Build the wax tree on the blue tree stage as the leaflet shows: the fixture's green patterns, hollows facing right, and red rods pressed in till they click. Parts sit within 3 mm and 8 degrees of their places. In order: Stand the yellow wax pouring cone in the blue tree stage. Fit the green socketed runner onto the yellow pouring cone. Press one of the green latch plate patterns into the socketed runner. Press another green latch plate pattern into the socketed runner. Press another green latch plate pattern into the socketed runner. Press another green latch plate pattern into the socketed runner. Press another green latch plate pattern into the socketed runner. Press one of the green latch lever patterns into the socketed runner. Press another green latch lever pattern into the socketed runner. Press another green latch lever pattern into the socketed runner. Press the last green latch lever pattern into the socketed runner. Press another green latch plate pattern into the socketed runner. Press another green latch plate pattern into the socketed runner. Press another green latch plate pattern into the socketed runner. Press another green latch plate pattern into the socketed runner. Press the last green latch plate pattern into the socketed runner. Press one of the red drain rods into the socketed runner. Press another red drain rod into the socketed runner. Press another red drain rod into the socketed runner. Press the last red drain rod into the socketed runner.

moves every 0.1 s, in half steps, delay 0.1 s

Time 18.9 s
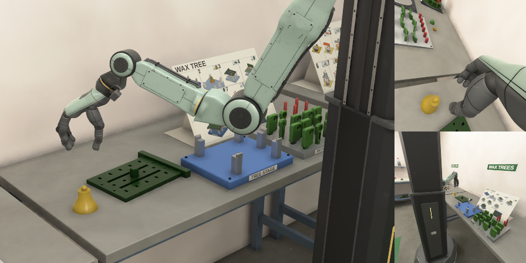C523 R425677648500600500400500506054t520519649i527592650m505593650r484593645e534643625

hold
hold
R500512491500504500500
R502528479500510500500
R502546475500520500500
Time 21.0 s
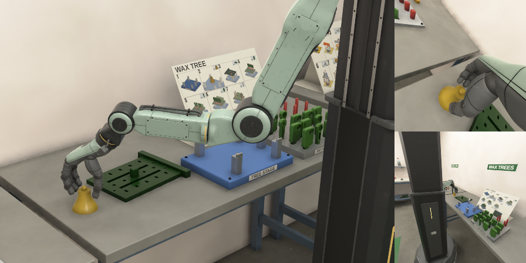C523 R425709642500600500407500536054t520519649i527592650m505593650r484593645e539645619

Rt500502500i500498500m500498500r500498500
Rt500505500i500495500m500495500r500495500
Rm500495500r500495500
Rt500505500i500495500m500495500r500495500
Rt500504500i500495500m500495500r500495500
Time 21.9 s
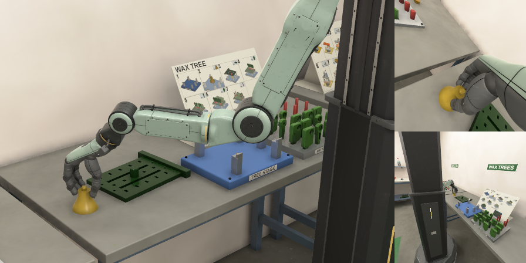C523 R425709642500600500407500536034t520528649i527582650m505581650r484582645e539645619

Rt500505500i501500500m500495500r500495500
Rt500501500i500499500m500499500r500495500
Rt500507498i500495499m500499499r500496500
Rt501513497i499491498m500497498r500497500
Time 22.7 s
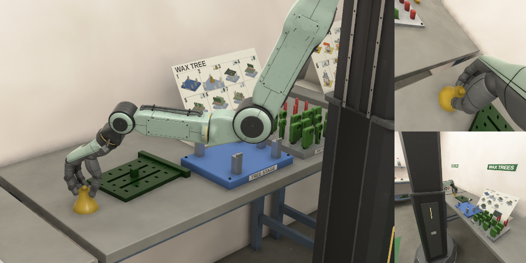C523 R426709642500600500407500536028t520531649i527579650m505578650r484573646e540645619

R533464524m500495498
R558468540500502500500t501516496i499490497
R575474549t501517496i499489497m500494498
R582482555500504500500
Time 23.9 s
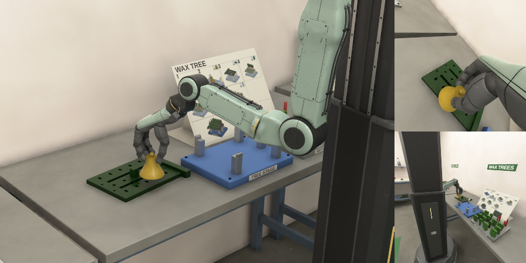C523 R473697674499600500409499542028t520532649i527579650m504578650r484573645e570652616

R585490560501506497500
R584492558
R584490558501504497500
R586492559501504497500
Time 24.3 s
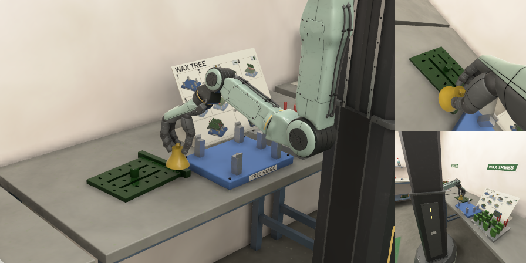C523 R492694687499600500411499545028t520532649i527579650m504578650r484573645e575652612

R586492559501504497500
R584490558499504498500
R584490558499504498500
R586492559501506497500
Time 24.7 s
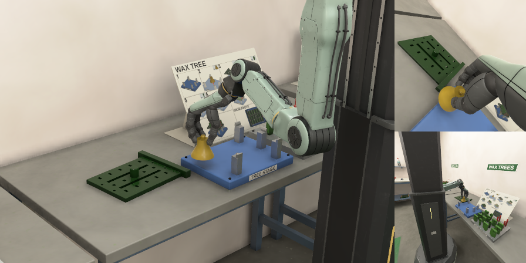C523 R511692700499600500412499548028t520532649i527579650m504578650r484573645e575652613

R586494559
R584496558499504498500t500517496m501494498
R575502554
R563510546501502497500
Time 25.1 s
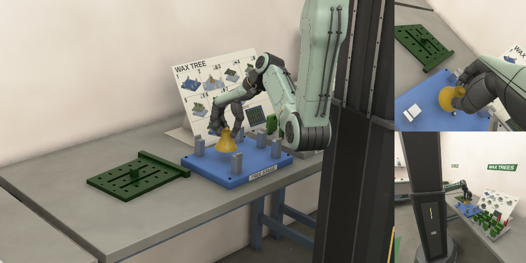C523 R532692714499600500414499550028t520532649i527579650m505578650r484573645e574652620

R540518530
R522524514
R509516505
hold
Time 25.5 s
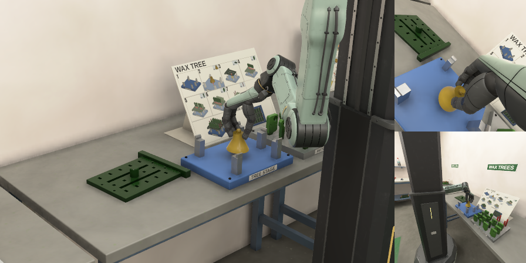C523 R538696718499600500414500551028t520532649i527579650m505578650r484573645e574652623

hold
R498508501
R500518500503500501500
R500520500
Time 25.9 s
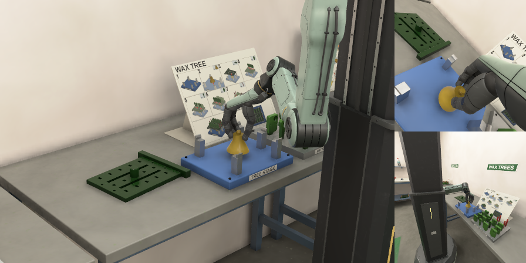C523 R538697718500600500414500551028t520532649i527579650m505578650r484573645e574652623

R500518500
R499518498
R500518500
R500510500
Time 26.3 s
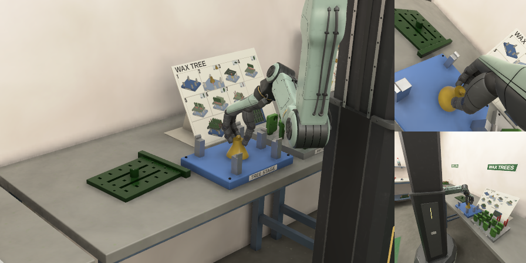C523 R538701718499600501414499551028t520532649i527579650m505578650r484573645e574652622

R500502500
hold
hold
R500500500
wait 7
Rt500512497i500492498m501496498
Rt500504499i500498499m500499499
Rt500499500i500501500m500501500
Rr500501500
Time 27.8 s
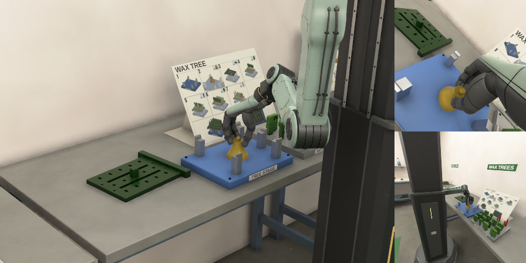C523 R538702718499600501414499551029t520531649i527579650m505579650r484573645e574652621

Rt500499500i500501500m500501500r500502500
Rm500501500r500502500
Rt500497500i500503500m500503500r500504500
Rt500493500i500507500m500507500r500509500
Rt500492500i500509500m500509500r500515500
Rt500495500i500506500
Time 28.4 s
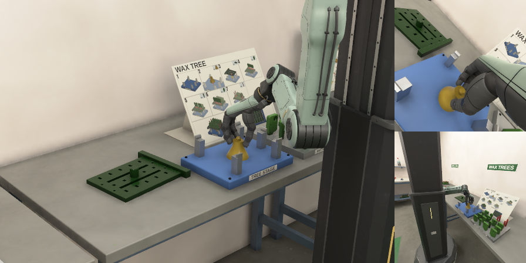C523 R538702718499600501414499551038t520527649i527584650m505583650r484578646e574652621

Rt500499500
hold
R500496500
R500480500
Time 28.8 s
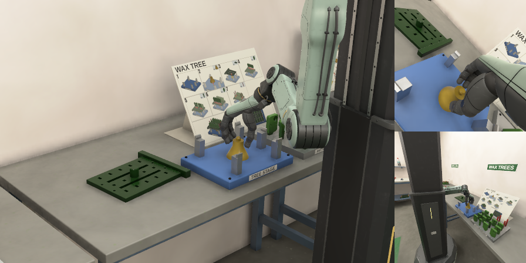C523 R538702718499600501414499551048t520522649i527590650m505590650r484590646e574652621

R497466499
R484462494500498500500
R468466488500494500500
R450476481500484500500
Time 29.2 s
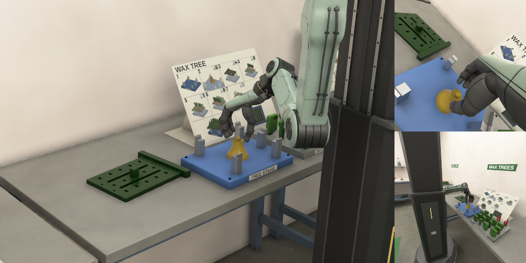C523 R536696718499600501414499550048t520522649i527590650m505590650r484590646e574652622

R436488474497474499500
R431496474498468501500
R429498475500464500500
R431500474500464500500
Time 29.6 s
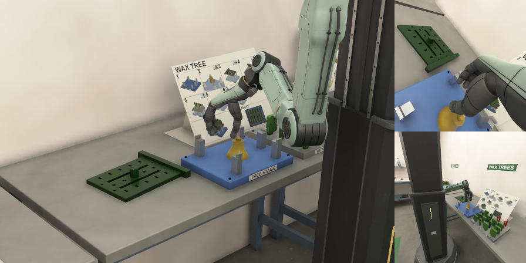C523 R523692713500600501406500534048t520522649i527590650m505590650r484590646e572651624

R430502472499464503500
R430504472499464503500
R433504473498466501500
R433502473498466501500
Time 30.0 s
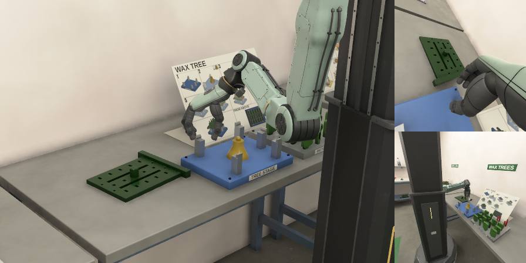C523 R507693707500600501400500507048t520522649i527590650m505590650r484590646e568650630

R431502474499464503500
R431504474499464503500
R431504474500466500500
R431502474500466500500
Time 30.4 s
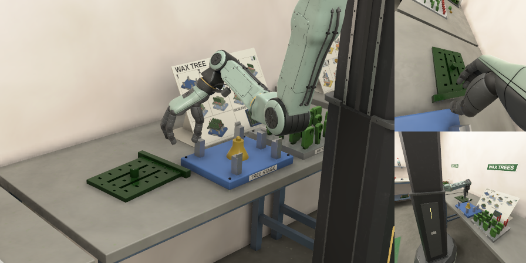C523 R490694700500600500403500476048t520522649i527590650m505590650r484590646e559647639

R433502473499464503500
R433504473499464503500
R431508474500466500500
R434510475500466500500
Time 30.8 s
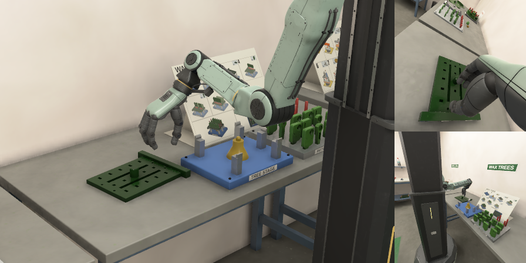C523 R477695695500600500412500453048t520522649i527590650m505590650r484590646e552644644

R434516475498466501500
R436524476499470503500
R444532479501476502500
R465536485500486500500
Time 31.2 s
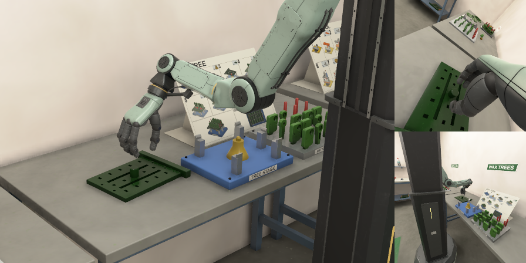C523 R462699689500600500426500432048t520522649i527590650m505590650r484590646e539637651

R481534493501494502500
R495520498
hold
hold
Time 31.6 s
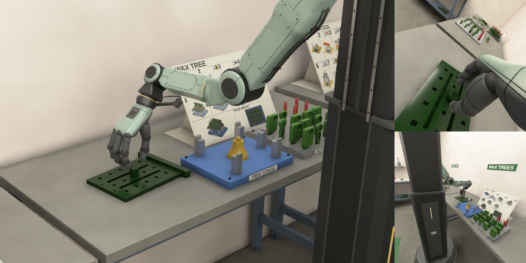C523 R456706687500600500431500427048t520522649i527590650m505590650r484590646e534634654

hold
hold
hold
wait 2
R503520501
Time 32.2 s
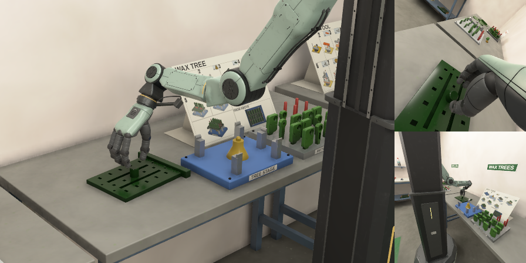C523 R456706687500600500431500427048t520522649i527590650m505590650r484590646e534634653

R503542501
R500544500499500498500
R500534500
R502520499
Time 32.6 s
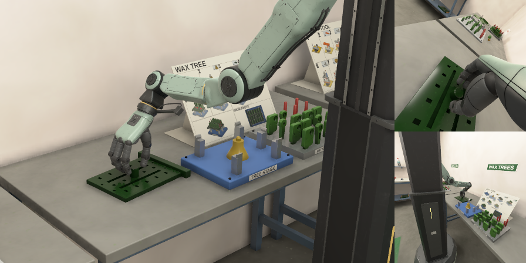C523 R457713688500600500431500427048t520522649i527590650m505590650r484590646e532632655

hold
R500498500
hold
Rt500503500i500497500m500498500r500498500
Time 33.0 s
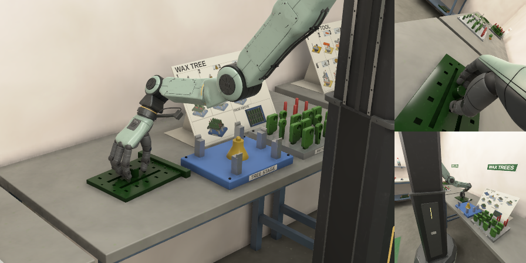C523 R457715687500600500431500427048t520522649i527590650m505590650r484590646e532632656

Rt500506500i500494500m500494500r500495500
Rt500506500r500495500
Rt500505500i500494500m500494500r500495500
Rt500504500i500494500m500494500r500495500
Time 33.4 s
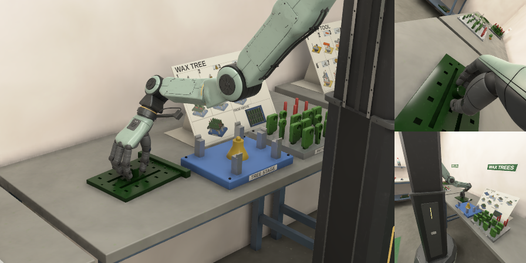C523 R457715688500600500431500427038t520527649i527584650m505585650r484586646e532632656

Rt500504500i500494500m500494500r500495500
Rt500504500i500494500m500494500r500495500
Rt500505500i500494500m500494500r500495500
Rt500505500i500499500m500494500r500495500
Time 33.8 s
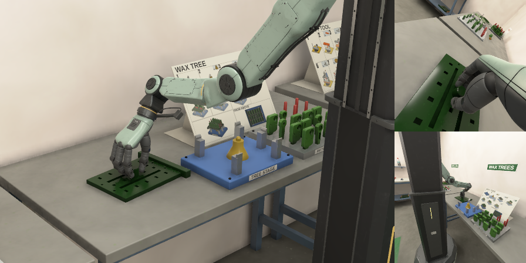C523 R457715687500600500431500427026t520532649i527578650m505577650r484580646e532632656

Rt499505500m500499500r500495500
Rt500504499i500494499m500498499r500494500
Rt501513496i499488497m501495497r500493500
R500498500t502518494i499486496m501492497
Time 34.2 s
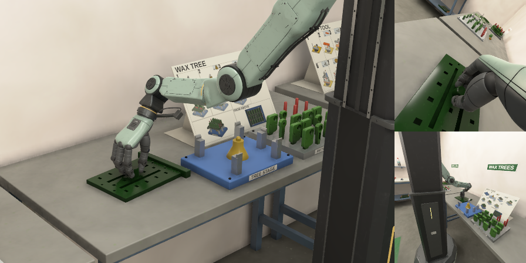C523 R457715687500600500431500427021t520536649i528577651m505575651r484573646e532632656

R500488500
R500472500t501519494i500486495m500492497r500498500
R501454502t502522493i499485495m500492497
R500438500t502525492i499484495m500491497
